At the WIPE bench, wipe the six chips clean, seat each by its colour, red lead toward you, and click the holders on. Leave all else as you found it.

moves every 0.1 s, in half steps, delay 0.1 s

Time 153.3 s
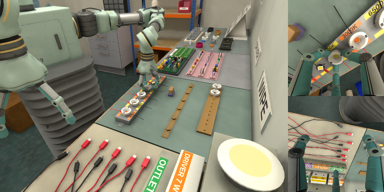C534 R433565330500600500573500568142t500418647i571541647m429541647e372522299 L497611431497600500435498424033t500524645i521487645m478487645e513541499

hold
L498520502
hold
L498512502
L498506502
L498500500
L498494500
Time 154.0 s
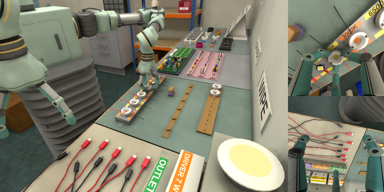C534 R433565330500600500573500568142t500418647i571541647m429541647e372522299 L497611431497600500435498424033t500524645i521487645m478487645e513541499

L498494500
L498494500
hold
hold
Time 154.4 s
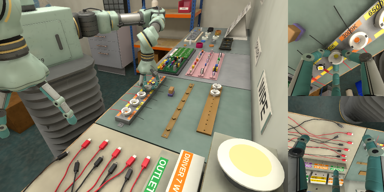C534 R433565330500600500573500568142t500418647i571541647m429541647e372522299 L497611431496600501435498424033t500525645i521487645m478487646e513541499

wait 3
Lt500485494i481511491m520511491
Lt500499500i499500500m501500500
Lt500501500i501499500m499499500
Lt500502500i502499500m498499500
Lt500503499i502499499m498499499
Lt500503499i502499499m498499499
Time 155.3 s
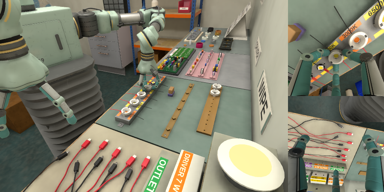C534 R433565330500600500573500568142t500418647i571541647m429541647e372522299 L498611431497600501436498424040t500528646i523486646m475485646e513541499

Li502499500
Li502499500m498499500
L498490500t500502501i503499501m498499501
L498478500t500502501i503499501m498499501
L500462500t500502501
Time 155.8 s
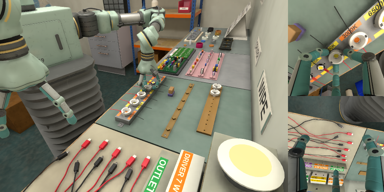C534 R433565330500600500573500568142t500418647i571541647m429541647e372522299 L498610431496600501436498423045t500531646i526485646m473484646e513541499

L502448500i502499501e503478495
L518446496
L538458494t500501500
L567474489
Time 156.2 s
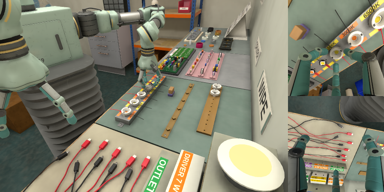C534 R433565330500600500573500568142t500418647i571541647m429541647e372522299 L499603431497600501436498424048t500532646i528484647m472484647e513537500

L595486483500500498500
L619492480
L633496479
L638496478499500496500
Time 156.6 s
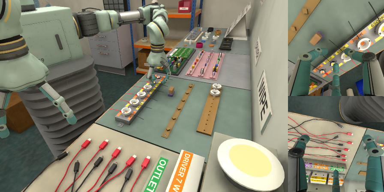C534 R433565330500600500573500568142t500418647i571541647m429541647e372522299 L514601429497600501436498423049t500533646i528484647m472484647e513537498

L638496478
L640496477
L640496477499498496500
L642496477
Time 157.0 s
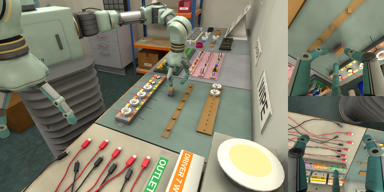C534 R433565330500600500573500568142t500418647i571541647m429541647e372522299 L536601425497600500436498423049t500533646i528484647m472484647e516536491

L640496477
L640498477499500496500
L638502478
L627512480
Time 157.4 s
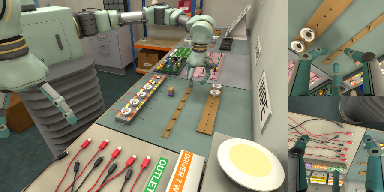C534 R434565330500600500573500568142t500418647i571541647m429541647e372522299 L558601421498600500436499423049t500533646i528484647m472484647e520536477

L609524482499500496500
L581536488
L550540493
L526532496
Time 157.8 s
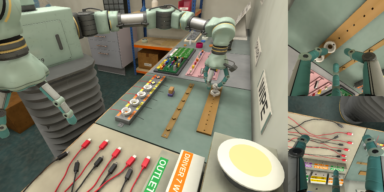C534 R434565330500600500573500568142t500418647i571541647m429541647e372522299 L575605418499600500436499423049t500533646i528484647m472484647e521539462

L508520500
hold
hold
hold
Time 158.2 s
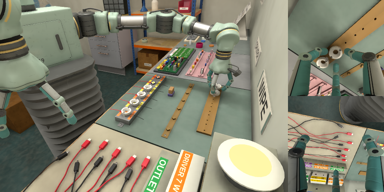C534 R433565330500600500573500568142t500418647i571541647m429541647e372522299 L578609418499600500436499423049t500533646i528484647m472484647e521540460

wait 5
L494494501
hold
hold
hold
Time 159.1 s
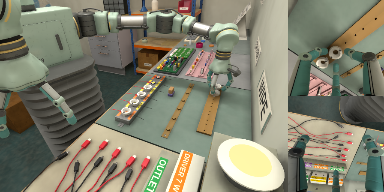C534 R433565330500600500573500568142t500418647i571541647m429541647e372522299 L577609418500600500436499423049t500533646i528484647m472484647e521540461

hold
L496504499
L496514499
L496522499
L496522501502498498500
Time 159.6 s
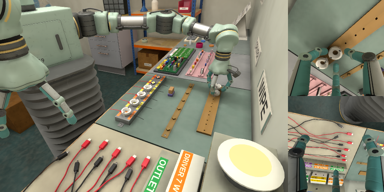C534 R433565330500600500573500568142t500418647i571541647m429541647e372522299 L577611418500600500436500423049t500533646i528484647m472484647e521541460

L496516501
hold
L496500501500500500500
hold
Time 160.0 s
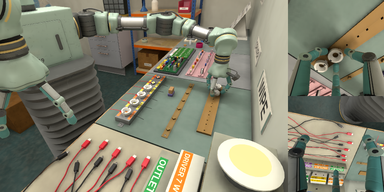C534 R433565330500600500573500568142t500418647i571541647m429541647e372522299 L577614418500600500437500423049t500533646i528484647m472484647e521543460

hold
hold
Lt500497500i496502500m503502500
Lt500496500i496503500m504502500
Li496503500m504502500
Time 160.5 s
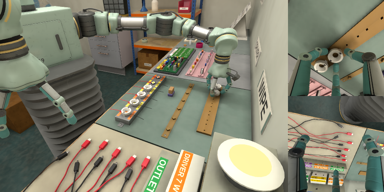C534 R433565330500600500573500568142t500418647i571541647m429541647e372522299 L577614418500600500437500423044t500531646i526485647m474485647e521543460

Lt500496501i495503500m504502500
Lt500496501i495502500m504503500
Lt500496500i499500500m504503500
Lt500499499i498501499m501501499
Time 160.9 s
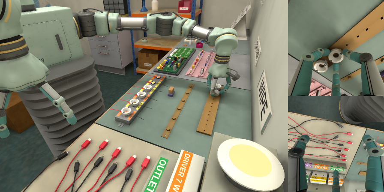C534 R433565330500600500573500568142t500418647i571541647m429541647e372522299 L577613418500600500437500423038t500527647i524487647m477487647e521543460

Lt500488495i484509492m515509493
Lt500479490i472516484m526515485
Lt500478490i472516484m527515484
L496494501
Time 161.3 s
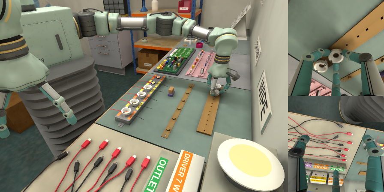C534 R434565330500600500573500568142t500418647i571541647m429541647e372522299 L577614418500600500437500423034t500525646i522487646m478488646e521543460

L496482501
L496466501
L492446502
L486436503
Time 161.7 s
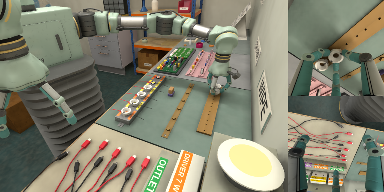C534 R433565330500600500573500568142t500418647i571541647m429541647e372522299 L577610418500600500436500423034t500525646i522488646m478487646e521541461

L470442511
L447458520
L415476533
L389486545
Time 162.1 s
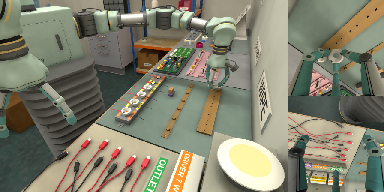C534 R433565330500600500573500568142t500418647i571541647m429541647e372522299 L571603420500600500436500423034t500525646i522488646m478487646e521536470

L368492551
L359494555t500478489i472516483m528515483
L352496555t500475488i468518480m531517480
L350496555t500472485i465520476m534519476
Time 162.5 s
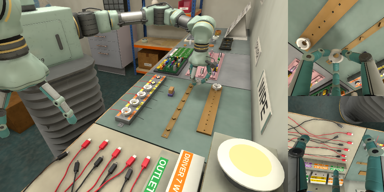C534 R433565330500600500573500568142t500418647i571541647m429541647e372522299 L551603429501600500437501423034t500525646i522487646m478487646e516536490

L350496555t500471485i464521475m535520475
L351496557
L353496557
L355498556
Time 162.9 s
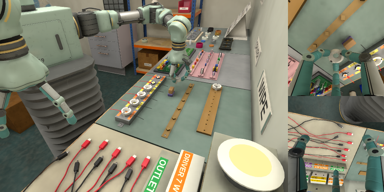C534 R433565330500600500573500568142t500418647i571541647m429541647e372522299 L529602437501600500437500423034t500525646i522487646m478487646e510537505

L362502553
L375506548
L403512535t500474487i467520478m533518478
L432514525t500479490i472517483m528515483
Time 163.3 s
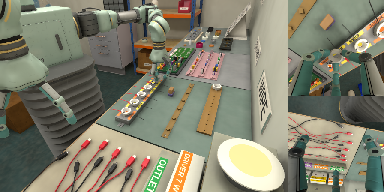C534 R433565330500600500573500568142t500418647i571541647m429541647e372522299 L509603445501600500437500423034t500525646i522487646m478487646e504538515

L460512515t500480491i473516485m527514485
hold
hold
hold
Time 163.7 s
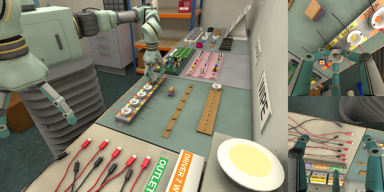C534 R434565330500600500573500568142t500418647i571541647m429541647e372522299 L505605447500600500437500423034t500525646i522487646m479487646e502538517

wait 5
L500498498
hold
hold
L498498500
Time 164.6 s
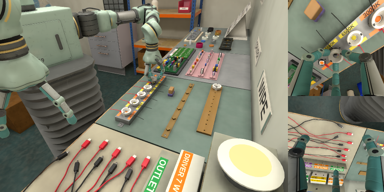C534 R433565330500600500573500568142t500418647i571541647m429541647e372522299 L505606447500600500437500423034t500525646i522487646m479487646e502538516

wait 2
L498502500500500502500i472515484m526515485
L498508500502500502500
L500514500503500503500
L498518500
L498522500
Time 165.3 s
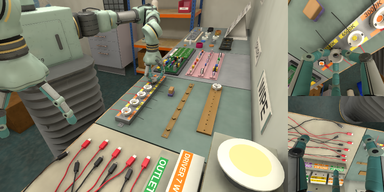C534 R433565330500600500573500568142t500418647i571541647m429541647e372522299 L505607447499600501437500423034t500525646i522487646m479487646e503539516

L498526500
L498530500t500479490i471516482m528516483
L498532500t500476488i468518479m531518480
L498526500t500473486i465520475m534519476
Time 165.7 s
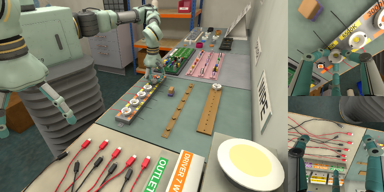C534 R433565330500600500573500568142t500418647i571541647m429541647e372522299 L505610447498600501436500423034t500525646i522487646m478487646e503539515

Lt500472485i464521475m535521476
Li465521475
Lm535521476
hold
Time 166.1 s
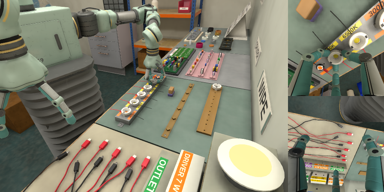C534 R433565330500600500573500568142t500418647i571541647m429541647e372522299 L505611446499600501436500423033t500523645i521487645m478486645e504539515

hold
L498512502
L498506502
L498498500
L498494500
L498494500
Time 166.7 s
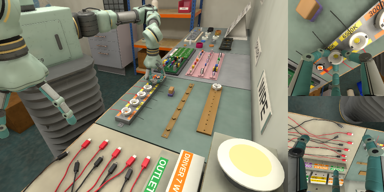C534 R433565330500600500573500568142t500418647i571541647m429541647e372522299 L505611446498600501436500423033t500524645i521487645m478486646e504539515

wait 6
Lt500485493i480512490m520512490
Lt500499500i499500500m501500500
Lt500501500i501499500m499499500
Lt500502500i502499500m498499500
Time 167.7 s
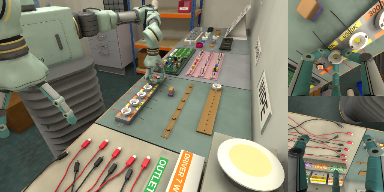C534 R433565330500600500573500568142t500418647i571541647m429541647e372522299 L505610446498600501436500423036t500525646i522486646m477486646e504539515

Lt500503500i502499500m498499500
Lt500503500i502499500m497499500
Lt500503500
L496496501i502499500m498499500
Lt500502500i503499500m498499500
Lt500502501
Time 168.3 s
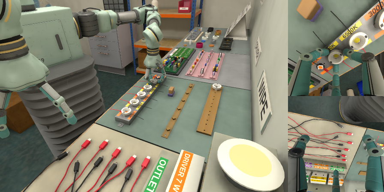C534 R433565330500600500573500568142t500418647i571541647m429541647e372522299 L505610446498600501437500423046t500531646i527484646m473484646e504539515

L498490500t500502501
L498478500m499500500
L500462500t500501500
L504448499
L518448496t500501500
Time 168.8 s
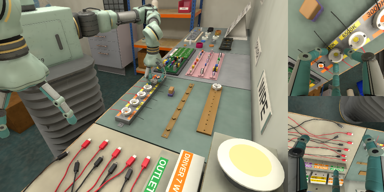C534 R433565330500600500573500568142t500418647i571541647m429541647e372522299 L505607446498600501437500423049t500532647i528484646m472484646e503539516

L537458492
L566474485
L594486481
Re502500502 L616492479500500498500e528490459
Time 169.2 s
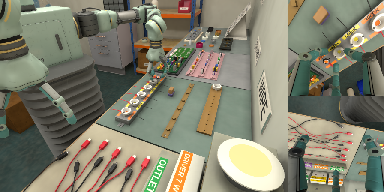C534 R433565330500600500573500568142t500418647i571541647m429541647e372522299 L512601445498600501437500423049t500533647i528484646m472484646e505538513

L630494476
L638496474
L640496474
L640496474
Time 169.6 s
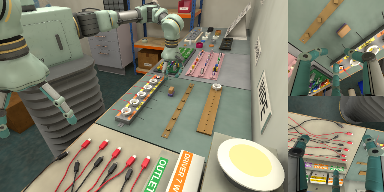C534 R434565330500600500573500568142t500418647i571541647m429541647e372522299 L529601442498600501437500423049t500533647i528484646m472484646e508537508

L640496476499500496500
L640496476
L640496476
L638498474
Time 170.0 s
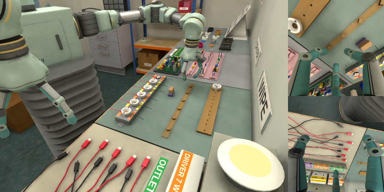C534 R434565330500600500573500568142t500418647i571541647m429541647e372522299 L554601437499600501437500423049t500533647i528484646m472484646e516535493

L634502475
L624510477
L606524481499500496500
L581534486
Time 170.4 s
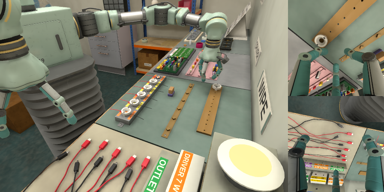C534 R434565330500600500573500568142t500418647i571541647m429541647e372521299 L575602433499600501437500423049t500533647i528484646m472484646e520536473

L551540491
L526534496
hold
L502508502
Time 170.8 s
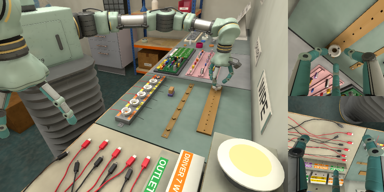C534 R434565330500600500573500568142t500418647i571541647m429541647e372521299 L584608431500600500436500423049t500533647i528484646m472484646e521540463

hold
hold
hold
hold
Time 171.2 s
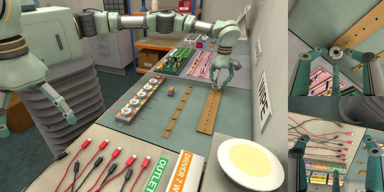C534 R433565330500600500573500568142t500418647i571541647m429541647e372521299 L585609432500600500437500423049t500533647i528484646m472484646e521541462

hold
hold
hold
L492494500
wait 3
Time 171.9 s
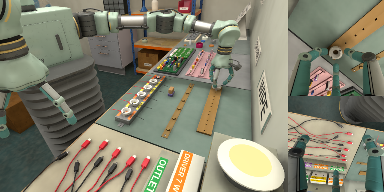C534 R433565330500600500573500568142t500418647i571541647m429541647e372521299 L584609431500600500436500423049t500533647i528484646m472484646e521541463

hold
L494506501
L494514501
L494522501
L496524501
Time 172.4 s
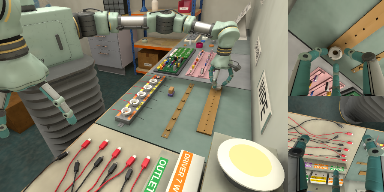C534 R433565330500600500573500568142t500418647i571541647m429541647e372521299 L584611432500600500437500423049t500533647i528484646m472484646e521542463

hold
hold
hold
L494498501
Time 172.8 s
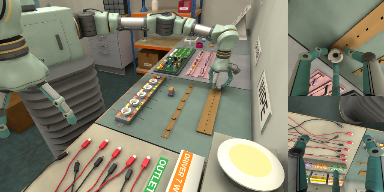C534 R434565330500600500573500568142t500418647i571541647m429541647e372521299 L584614431500600500437500423049t500533647i528484646m472484646e521543462

hold
hold
Lt500496500i497502500m503502500
Lt500495500m504502500
Lt500495500i497502500m504502500
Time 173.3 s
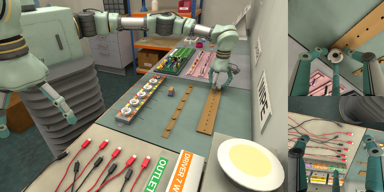C534 R433565330500600500573500568142t500418647i571541647m429541647e372521299 L584614432500600500437500423046t500531647i527485646m473484646e521543463

Lt500495500i497502500m504502500
Lt500495500i496502500m504502500
Lt500495500m504502500
Lt500499500i499500500m501501500
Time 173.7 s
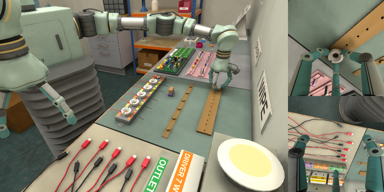C534 R433565330500600500573500568142t500418647i571541647m429541647e372521299 L584614432500600500437500423038t500526647i524486647m477486647e521543463

Lt500488495i486509493m514509493
Lt500477488i472517483m528517483
Lt500474486i468519480m532519479
L496494499t500479490i474515486m526515485
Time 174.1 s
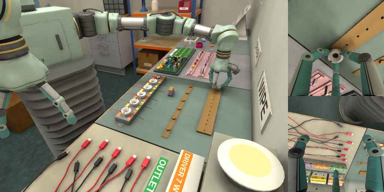C534 R433565330500600500573500568142t500418647i571541647m429541647e372521299 L584614432500600500437500423034t500524646i523487645m478487646e521543463

L492482500
L486470503
L466456514
L442450525
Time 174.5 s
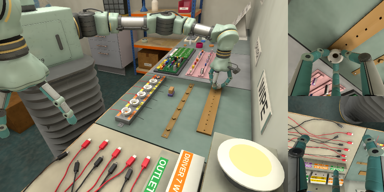C534 R434565330500600500573500568142t500418647i571541647m429541647e372521299 L584612431500600500437500423034t500524646i523487646m478487646e521542464

L412458538
L389470547
L372482553t500479489i473516484m527516483
L362490555t500476487i470518481m530518480
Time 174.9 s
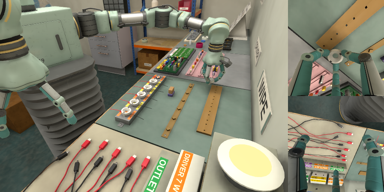C534 R433565330500600500573500568142t500418647i571541647m429541647e372521299 L571606437501600500437501423034t500524646i523487646m478487646e517537487

L359494555t500473485i467520478m533519477
L357496558t500472484i465521476m534520475
L357496558
L355496558
